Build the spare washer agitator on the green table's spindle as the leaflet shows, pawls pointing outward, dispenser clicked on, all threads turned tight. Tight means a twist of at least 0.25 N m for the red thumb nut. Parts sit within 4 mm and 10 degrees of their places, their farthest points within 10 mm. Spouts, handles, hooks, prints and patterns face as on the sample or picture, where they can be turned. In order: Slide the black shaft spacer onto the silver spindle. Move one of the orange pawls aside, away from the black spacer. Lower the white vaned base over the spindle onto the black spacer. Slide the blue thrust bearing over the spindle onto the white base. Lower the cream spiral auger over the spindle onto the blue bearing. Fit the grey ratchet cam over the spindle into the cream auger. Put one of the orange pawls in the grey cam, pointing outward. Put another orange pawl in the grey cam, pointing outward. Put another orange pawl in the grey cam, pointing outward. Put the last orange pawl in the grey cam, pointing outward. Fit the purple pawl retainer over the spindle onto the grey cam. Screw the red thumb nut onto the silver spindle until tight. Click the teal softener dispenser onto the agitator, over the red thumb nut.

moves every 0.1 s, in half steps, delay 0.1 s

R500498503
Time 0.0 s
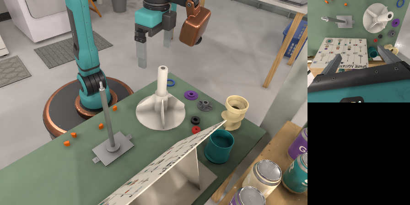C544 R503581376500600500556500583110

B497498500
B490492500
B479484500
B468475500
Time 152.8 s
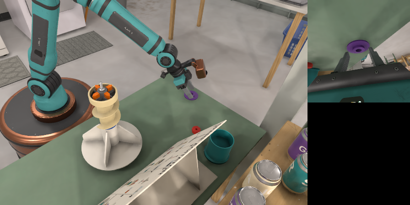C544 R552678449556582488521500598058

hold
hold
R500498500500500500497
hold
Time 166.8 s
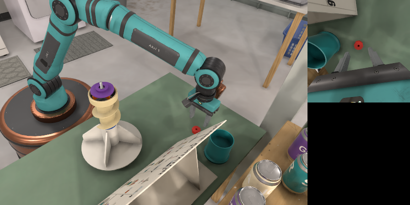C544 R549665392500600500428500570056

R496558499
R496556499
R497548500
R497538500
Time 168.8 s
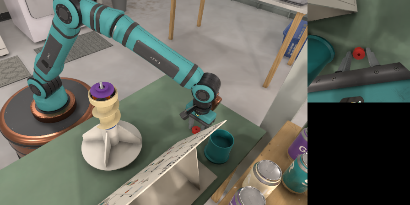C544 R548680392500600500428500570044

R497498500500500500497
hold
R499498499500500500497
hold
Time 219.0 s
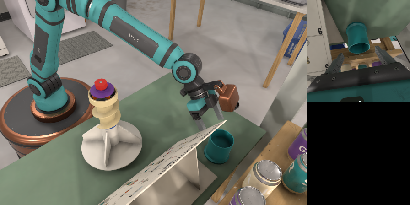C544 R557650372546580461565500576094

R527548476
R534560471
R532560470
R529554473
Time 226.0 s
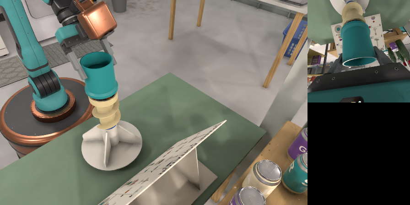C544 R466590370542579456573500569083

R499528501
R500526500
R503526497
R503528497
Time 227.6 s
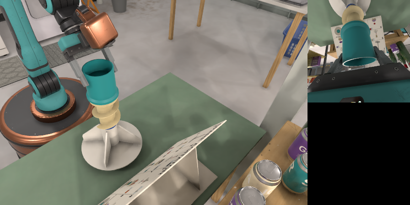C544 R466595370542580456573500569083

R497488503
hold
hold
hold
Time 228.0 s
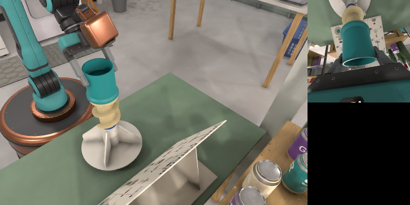C544 R466594370541580456573500569083

hold
R499500501
R499504501
hold
R500502503500500500519
hold
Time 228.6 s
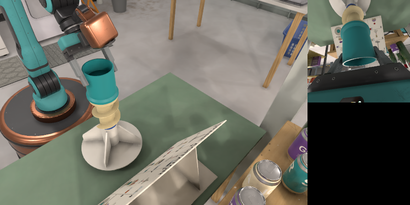C544 R466595370541580456573500569083

hold
R499498501
R497496503
R490484510
R482468519
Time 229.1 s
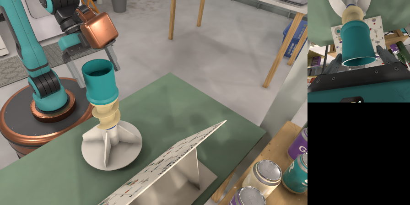C544 R466595370541580456573500569102

R474446530
R465428539
R461412543
R458400546
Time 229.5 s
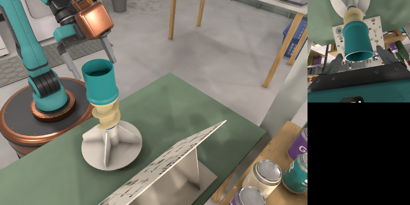C544 R463589373541580456573500569102

R460396544
R462402542
R471416533
R478434526
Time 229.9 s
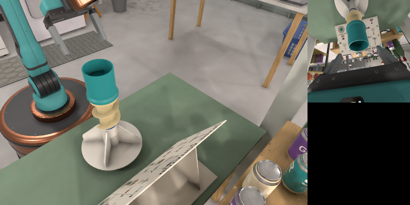C544 R457574379541580456573500569102

R483454517
R489470511
hold
hold
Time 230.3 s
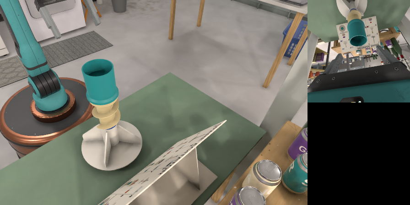C544 R454566383541580456573500569102

R497496503
hold
hold
hold
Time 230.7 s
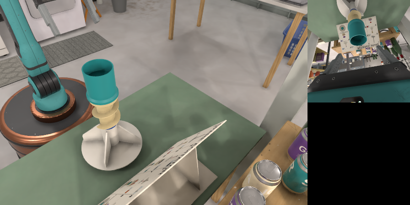C544 R454565383541580456573500569102

hold
hold
hold
hold
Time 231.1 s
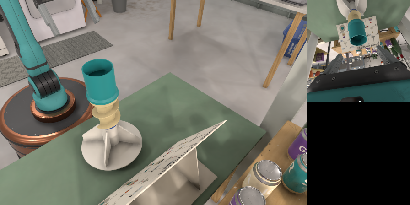C544 R454565383541580456573500569102

done
